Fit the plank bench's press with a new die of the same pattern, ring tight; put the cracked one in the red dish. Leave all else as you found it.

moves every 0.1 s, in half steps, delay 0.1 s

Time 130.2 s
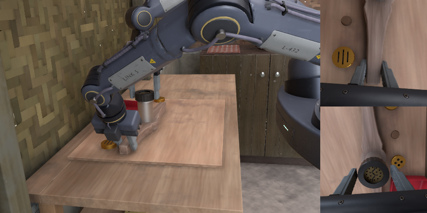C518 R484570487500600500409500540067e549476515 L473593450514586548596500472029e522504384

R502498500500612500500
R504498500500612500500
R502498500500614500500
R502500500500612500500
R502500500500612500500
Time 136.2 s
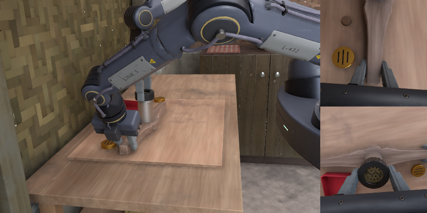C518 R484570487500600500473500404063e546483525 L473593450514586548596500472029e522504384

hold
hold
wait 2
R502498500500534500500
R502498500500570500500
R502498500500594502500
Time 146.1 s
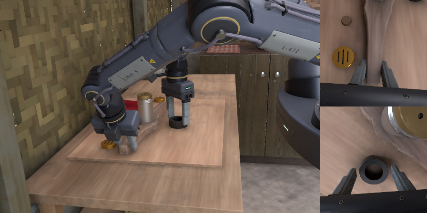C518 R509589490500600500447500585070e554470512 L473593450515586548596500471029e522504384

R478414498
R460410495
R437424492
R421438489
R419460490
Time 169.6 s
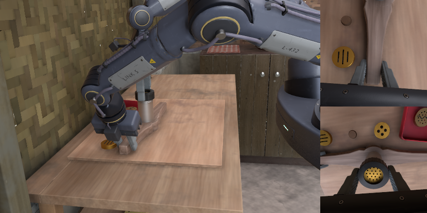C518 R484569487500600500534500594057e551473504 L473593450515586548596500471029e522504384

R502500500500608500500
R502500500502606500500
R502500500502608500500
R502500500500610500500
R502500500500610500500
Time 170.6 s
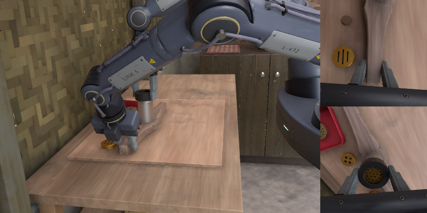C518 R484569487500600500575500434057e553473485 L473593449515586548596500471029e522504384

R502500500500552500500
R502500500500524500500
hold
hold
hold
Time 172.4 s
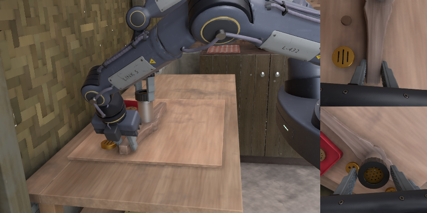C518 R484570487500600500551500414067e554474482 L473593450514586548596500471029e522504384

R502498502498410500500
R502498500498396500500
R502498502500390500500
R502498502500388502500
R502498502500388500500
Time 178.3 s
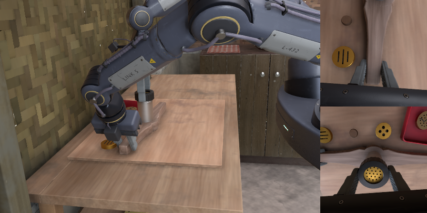C518 R484570487500600500528500596057e551473504 L473593450515586548596500472029e522504384

R502498500500610500500
R502498500500610500500
R502498500500612500500
R504498500500610500500
R504498500500612500500
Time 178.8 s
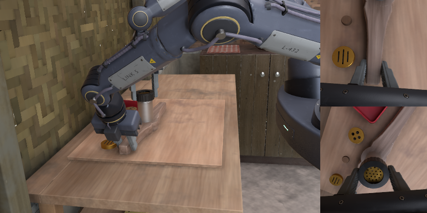C518 R484570486500600500596500528057e552472495 L473593450514586548596500472029e522504384

R504498502500610500500
R502498502500610500500
R502498502500612500500
R502498500500602500500
R502498500500586500510
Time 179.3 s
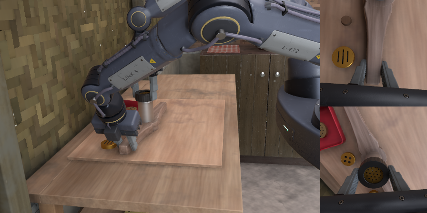C518 R484570486500600500575500434057e553473486 L473593450515586548596500471029e522504384

R502496500500554500500
R502496500500524500500
hold
R504498502
hold
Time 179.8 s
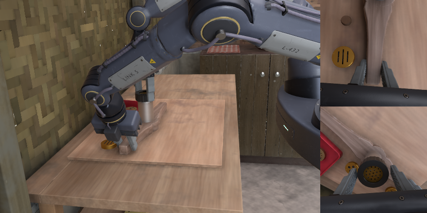C518 R484570486500600500550500413067e554474481 L473593449515586548596500471029e522504384

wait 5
R502500504
hold
hold
hold
R502498500500466500500
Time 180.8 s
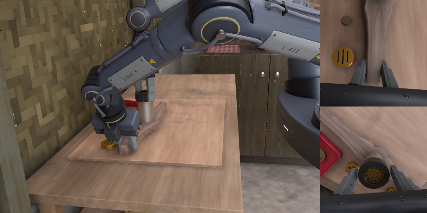C518 R484570487500600500550500413067e554474482 L473593450515586548596500471029e522504384

R502498502500432500500
R502498502500406500500
R502498502500394500500
R502498500500388500500
R502498502500388500500
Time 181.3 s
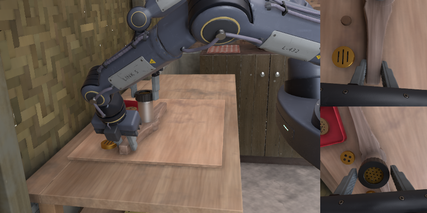C518 R484570487500600500590500457067e553473487 L473593450515586548596500471029e522504384

R502498502498390500500
R502498502498388500500
R502500502500386500500
R502498500500390500500
R502498500500388500500
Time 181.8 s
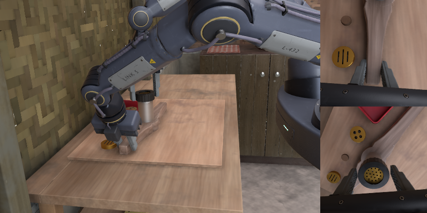C518 R484570487500600500584500554067e552472497 L473593450515586548596500471029e522504384

R502498502500390500500
R502500502500388500500
R502498502500388500500
R502498500500388500500
R502498500500390500500
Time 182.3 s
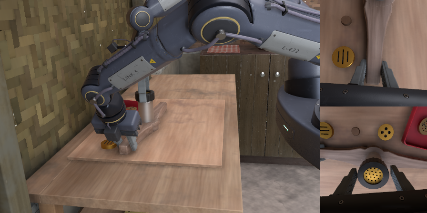C518 R484570487500600500498500600067e550473506 L473593450515586548596500471029e522504384

R502500500500390500500
R502498502500388500500
R504498502500388500500
R504498502500390500500
R502500500500390500500
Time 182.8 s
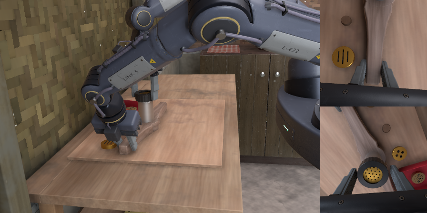C518 R484570487500600500415500552067e549476514 L473593450515586548596500471029e522504384

R502500500500388500500
R502500500500386500500
R502498502500390500500
R502498500498390500500
R502498500500392500500
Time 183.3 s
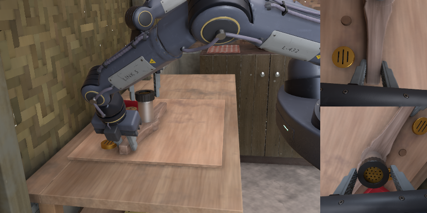C518 R484570487500600500411500455067e548479521 L473593450515586548596500471029e522504384

R502500502500398500500
R502498500500414500460
R502498502500448500460
R502498500500476500460
hold
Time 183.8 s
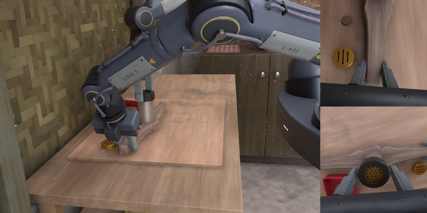C518 R484570487500600500469500405067e546483525 L473593450515586548596500471029e522504384

hold
R502498502500500500460
R502498502500500500490
R502498502500500500490
R502498502500500500490
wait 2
R502498500500534502500
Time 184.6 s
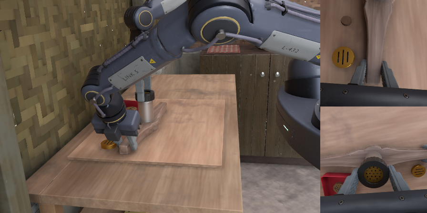C518 R484570487501600500472500404057e546483525 L473593450515586548596500471029e522504384

R502498500500570502500
R502498500500594500500
R502498500500606500500
R502498500500610500500
R502498500500610500500
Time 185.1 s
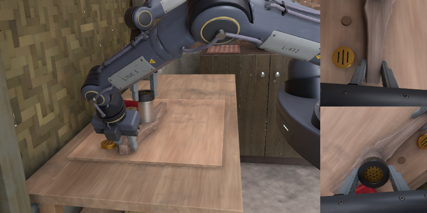C518 R484570487501600500416501446057e547480522 L473593450515586548596500471029e522504384

R502498500500612500500
R502498500500610502500
R502498500500610502500
R502498500500610500500
R502498500500614500500
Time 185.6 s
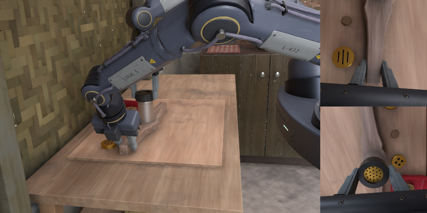C518 R484570487500600500410500543057e549476515 L473593450514586548596500471029e522504384

R502498500500610500500
R502500500500610500500
R500500500500612500500
R500500500500612500500
R500500500502612500500
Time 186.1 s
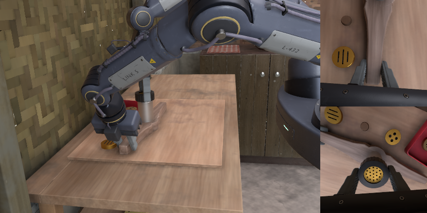C518 R484570487500600499489501599057e550474507 L473593450515586548596500472029e522504384

R502500502502610500500
R502500502500610500500
R502500502500612500500
R502500502500610500500
R502500502500612500500
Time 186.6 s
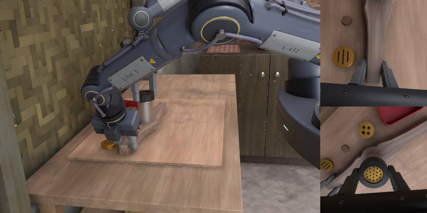C518 R484570486500600500578500563057e552472499 L473593450515586548596500472029e522504384

R502500502500610500500
R502500502500612500500
R504500502500614500500
R504500502500610500500
R504500502500610498500
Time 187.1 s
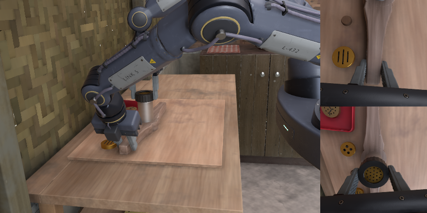C518 R484570486499600500595501468057e553473489 L473593450514586548596500472029e522504384

R504500502500600498500
R504500502500586500510
R504500502500554500500
R504500502500524498500
hold
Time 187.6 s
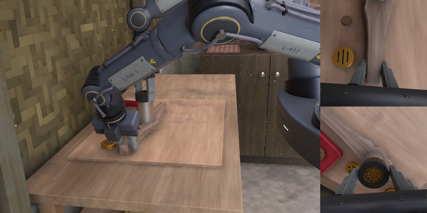C518 R484570487500600500551500414067e554474482 L473593450514586548596500472029e522504384

hold
hold
hold
R502498500500466500500
R502498500500430500500
R502498502500406502500
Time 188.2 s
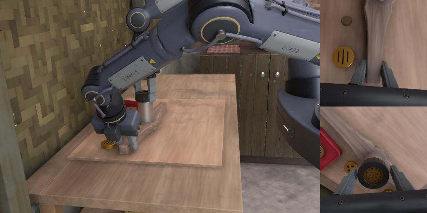C518 R484570487501600500563500423067e553475482 L473593450514586548596500472029e522504384

R502498502498396500500
R502498502500390500500
R502498502500390500500
R502498500500390500500
R502498500500390500500
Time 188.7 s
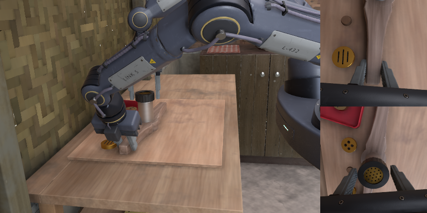C518 R484570487500600500600500507067e552473491 L473593450514586548596500472029e522504384

R502498500500390500500
R502498502498388500500
R502498502498388500500
R502500502500386500500
R502500500500388500500
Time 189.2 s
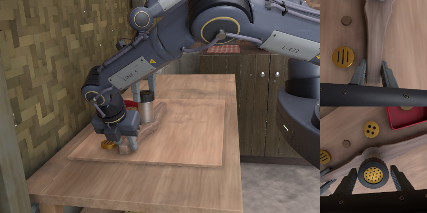C518 R484570487500600500547500588067e551472501 L473593450514586548596500472029e522504384

R502498500500390500500
R502498500500388500500
R502498500500386500500
R502498502500388500500
R502498502500390500500
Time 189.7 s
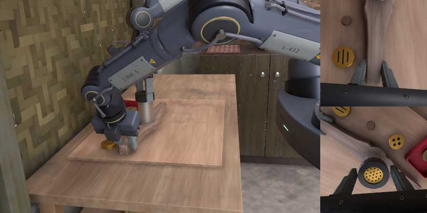C518 R484570487500600500450500587067e550474509 L473593450514586548596500472029e522504384

R504498502500390500500
R504500500500388500500
R502500500500390500500
R502500500500390500500
R502498502500390500500
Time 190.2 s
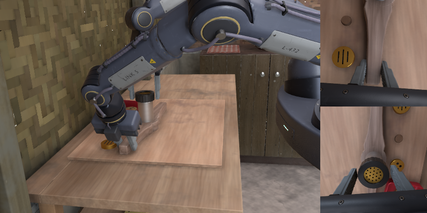C518 R484570487501600500400501505067e548477516 L473593450514586548596500471029e522504384

R502498502498388500500
R502498500498388500500
R502498500500388500500
R502500500500398502500
R502500500500416500460
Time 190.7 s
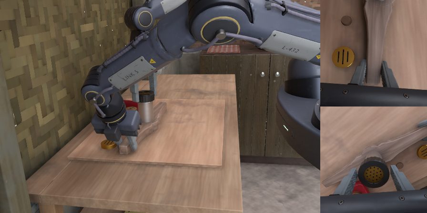C518 R484570487501600500442500419067e547481523 L473593450514586548596500471029e522504384

R502498502500446500460
R502498500500476500460
hold
R502498500500500500460
R502498502500500500490
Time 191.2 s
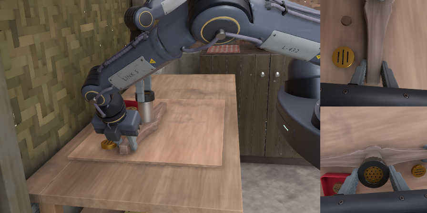C518 R484570487500600500472500404057e546483525 L473593450515586548596500471029e522504384

R502498502500500500490
R502498502500500500490
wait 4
R502498500500534500500
R502500500500568500500
R502500500500590500500
R502500500500602500500
R502500500500608500500
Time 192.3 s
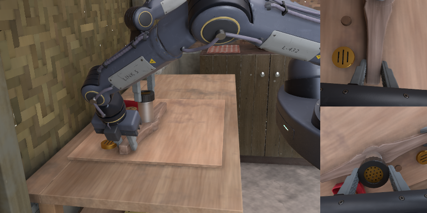C518 R484570487501600500436500423057e547481523 L473593450515586548596500471029e522504384

R502500500500608500500
R502500500500608500500
R502500500500610500500
R502500500500606500500
R502500500500606500500
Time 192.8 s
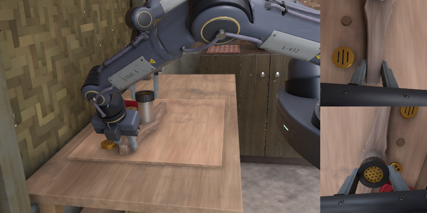C518 R484570487501600500400501510057e548477517 L473593450515586548596500471029e522504384

R502500500500608500500
R500500500500608500500
R500500500500606500500
R500500500502606500500
R502500500502606500500
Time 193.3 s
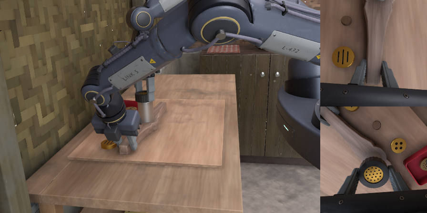C518 R484570487500600499452501588057e550474510 L473593450515586548596500472029e522504384

R502500500500610502500
R502500500500608500500
R502500502500606500500
R502500502500606500500
R502500502502608500500
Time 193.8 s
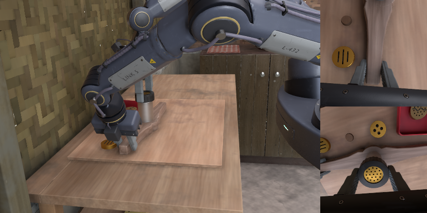C518 R484570487500600500545500589057e551473501 L473593450515586548596500472029e522504384

R502500502500608500500
R502500502500606500500
R502500502502600500500
R502500502500584500500
R502500502500564500500
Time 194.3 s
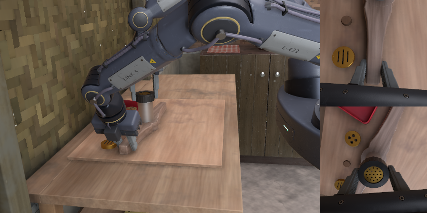C518 R484570486500600500599500514057e552473492 L473593450514586548596500472029e522504384

R502500502500548500500
R502500502500540500500
R502500502500538500500
R502500502500540500500
R504500502500538500500
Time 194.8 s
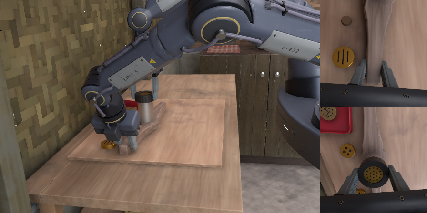C518 R484571486500600500595500469057e553473488 L473593450514586548596500472029e522504384

R504500502500538500500
R504500502500538498500
R502500502500532498500
R502500502500522500500
R502498500500514500500
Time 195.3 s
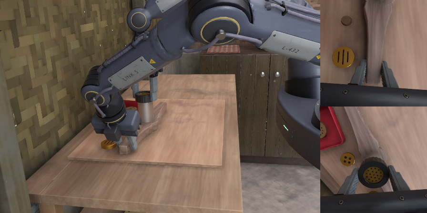C518 R484571487500600500581500441057e553474485 L473593450515586548596500471029e522504384

R502498500500514500500
R502498502500500500500
hold
hold
hold
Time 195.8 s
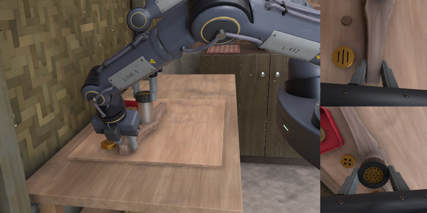C518 R484571487500600500578500437057e553474485 L473593450514586548596500472029e522504384

hold
R502498500500510502500
R502498500500520502500
R502498502500520502500
R500498502500514502517 L504498502500500500517
hold
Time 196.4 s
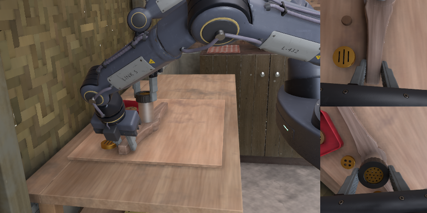C518 R484571487500600500574500433057e553474484 L472593449515586548596500471029e522504384

hold
hold
hold
R502500502
R502496502 L502496500
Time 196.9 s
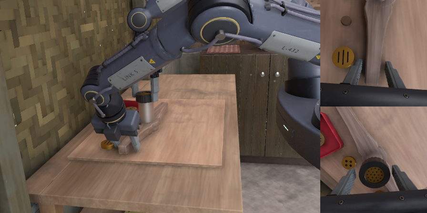C518 R484570487500600500572500431074e553474484 L473593450515586548596500471046e522504384

R502476502 L500476494
R502450500 L497454486
R506430500 L497434480
R510422501 L496426476
R518424503 L494428474
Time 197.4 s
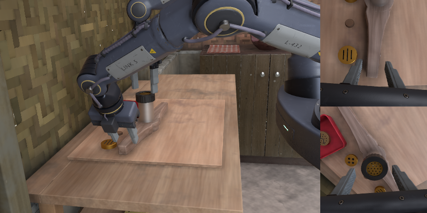C518 R484562487499600500572501430074e556470485 L472585447515586548596500471046e524499383

R528434506 L492434474
R534450506 L495444478
R532462506 L497454480
R522478502 L497472488
hold
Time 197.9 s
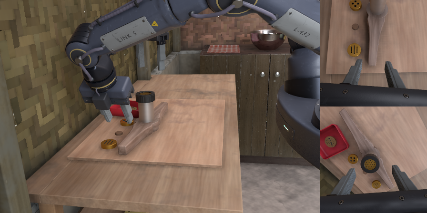C518 R491547488499600500572501430074e566462487 L470569441515586548596500471046e528492380

hold
hold
R504498502
hold
R502498502
